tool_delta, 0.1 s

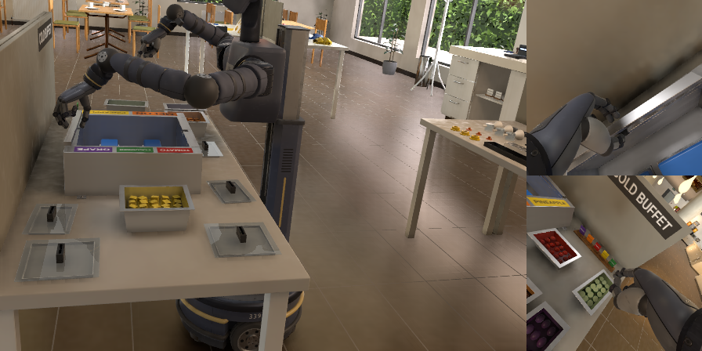R -432 356 2233, 1 100 0, -87 0 -49, 0, tips 32 78 94, 29 110 122, 5 40 64, -10 37 59, -22 37 54. L -526 453 1554, 0 100 0, 98 0 22, 30, tips 15 -24 124, 23 -69 125, 6 -69 125, -9 -41 66, -21 -39 60. Base. Camera 576, 3 34 94, 100 -9 0

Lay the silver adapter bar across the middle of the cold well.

R500500500t500500500i500500500m500500500r500500500l500500500 L500500501500500500493t500496500i500503500m500504500r500500500l500499499 B500500500
